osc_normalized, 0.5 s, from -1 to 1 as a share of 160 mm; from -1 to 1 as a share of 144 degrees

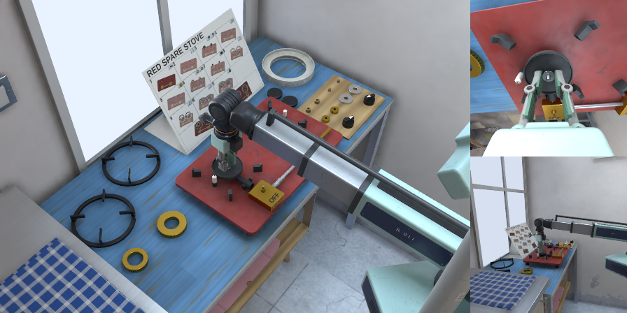R 539 513 93, 0 0 -100, 62 -79 0, 23. Base. Camera -433 630 1241, 65 -9 -75, -14 -99 0

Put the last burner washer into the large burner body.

[0.000, 0.000, -0.008, 0.000, 0.000, 0.000, 0.29, 0.000, 0.000, 0.000]
